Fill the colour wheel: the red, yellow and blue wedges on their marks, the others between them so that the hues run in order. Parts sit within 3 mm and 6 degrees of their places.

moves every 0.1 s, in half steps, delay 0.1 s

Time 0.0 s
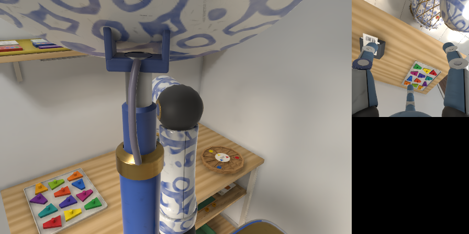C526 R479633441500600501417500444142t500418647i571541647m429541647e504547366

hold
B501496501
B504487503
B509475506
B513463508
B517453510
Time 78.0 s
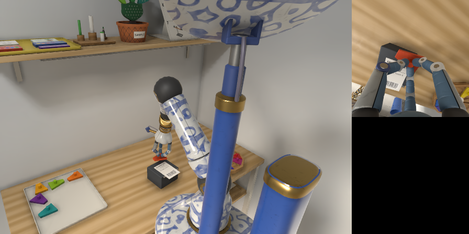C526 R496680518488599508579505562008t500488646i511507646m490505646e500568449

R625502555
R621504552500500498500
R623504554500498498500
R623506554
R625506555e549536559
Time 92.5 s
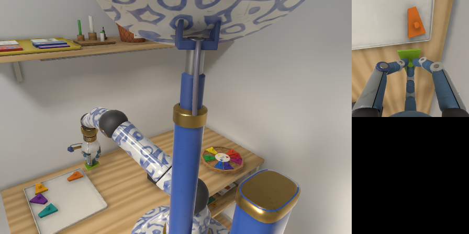C526 R405687503489598514493485599009t500487646i512507646m490506646e455593433

R604482533498518500500
R619480540498522500500
R625482541498522500500t500510494i488492493m511493493
R625484541498522500500t500511494i487491492m513492492
R623486541498522500500t500512494i486491492
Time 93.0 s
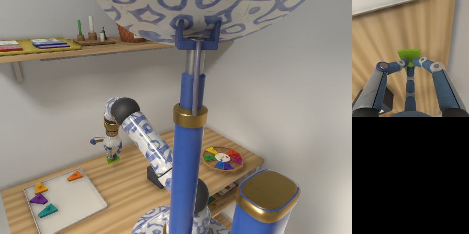C526 R435683513491599514511487599009t500488646i511507646m490506646e467582437

R625488541496522497500
R627492543496522497500t500509495i488493493m511493493e538492529
R625494543498522498500e536496528
R625496541498524500500e539500531
R627496543498524500500t500508496i490493495m509495495e545504536
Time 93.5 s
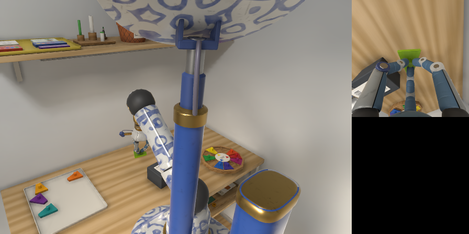C526 R468681524494599514531489594009t500488646i511507646m490506646e478579445

R625498543498522498500
R625500543498522498500
R627504541500522498500i490493494
R627506541500522498500
R625506543500524498500
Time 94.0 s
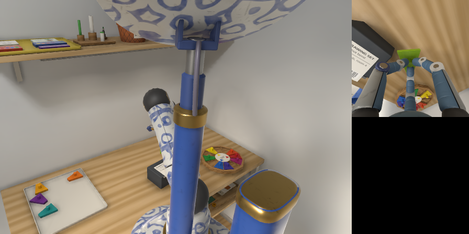C526 R506681536498599513552490585009t500488646i512507646m490506646e491583457

R625510543498524500500
R627512543500522500500
R627514541500522498500
R625516541500522498500
R623518541500522498500t500510495i488493493m511494494
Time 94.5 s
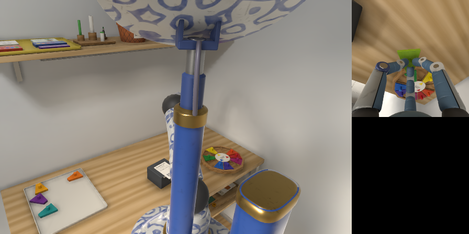C526 R539684547501599511568491572009t500488646i512507646m490506646e509596469

R611520537500520498500t500511494i486492492m512493493
R592524531500516498500t500512494i485491491m514492492
R559534522502512498500
R531542511502506500500
R510536504
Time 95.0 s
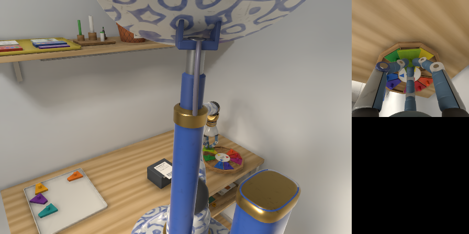C526 R560691554504599511577490563008t500488646i511507646m490506646e526612475

R502524500t501510495i487492492m511493493
Rt501508496i490494494m509495495
R498502502
hold
R500500500
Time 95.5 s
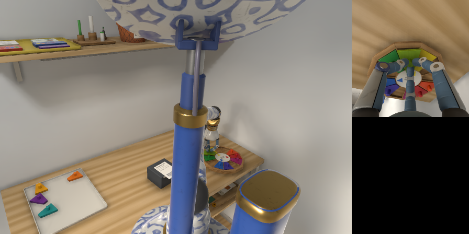C526 R560696554503599511577490563009t500488646i512507646m490506646e526614475

hold
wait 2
R500500498500502500500
R500502498500504500500
R498504498500504500500
R498508500
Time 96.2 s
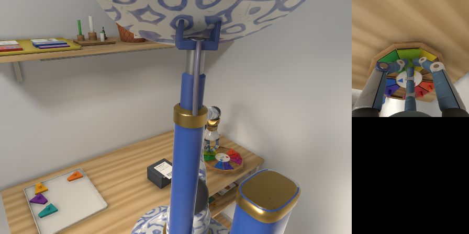C526 R560696554504599511578490561009t500488646i512507646m490506646e526614475

R500510500
R502512500
R500510500
hold
hold
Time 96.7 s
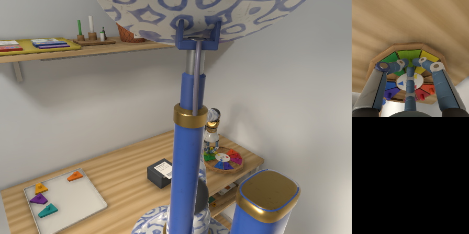C526 R560699554504599511579490561009t500488646i511507646m490506646e526615475

R500500500
hold
Rt501506497i492495496m507496496
Rt500502499i497498499m502499499
R500502500t500499500i501500500m499500500
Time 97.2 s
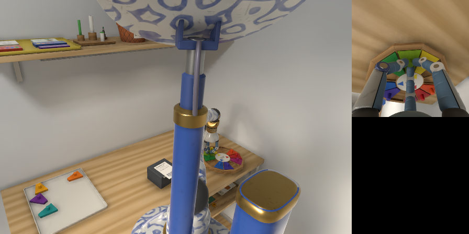C526 R560699554504599511578490561010t500487646i512507646m489506646e526615475

Rt500499500i501501500m499501500
Rt500498500i502501500m499501500
Rt500498500i502501500m498501500
R500498500t500494500i505503500m494504500
R500492500t500492500i507504500m491505500
R500482500t500493500
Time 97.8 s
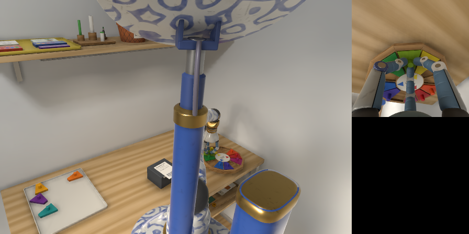C526 R560699554504599511578490561019t500482646i516509646m486509646e526615475

R498470498
R491464494t500498500e483474495
R468470485500502502500e461462491
R440476472
R412478457498500502500
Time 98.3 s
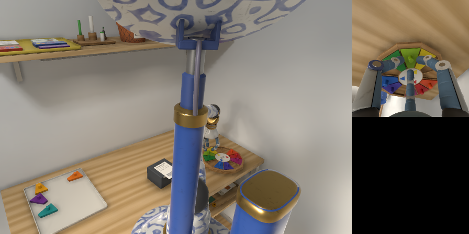C526 R556692552503599511579491560032t500476646i521512646m479512646e518606473

R391478445497498504500
R380480440497500504500
R378480439497500504500
R376482439497500506500
R378484441497500506500
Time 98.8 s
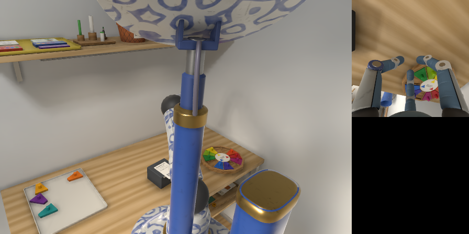C526 R523686536499599511579494561032t500476646i521512646m479512646e497587461

R378486441e432460446
R376488439497500504500e434466444
R378490439497500506500e444472444
R380490442497500506500
R380490442
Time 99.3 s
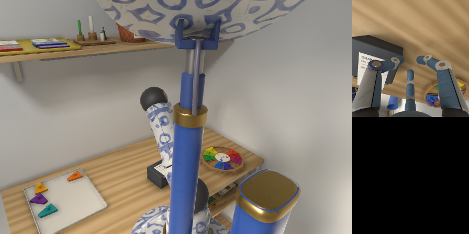C526 R493683522496599510579497561032t500476646i521512646m479512646e481577446

R378494439497500504500
R380496442497500506500
R380496442
R380498440497500504500
R380502440497500506500
